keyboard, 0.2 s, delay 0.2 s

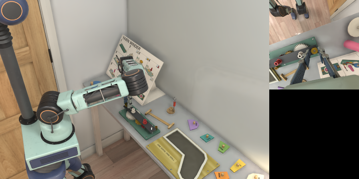R -40 1103 1228, 0 100 0, -53 0 85, 32. Base. Camera 1176, 0 63 77, 100 0 0

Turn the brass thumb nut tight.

> x14
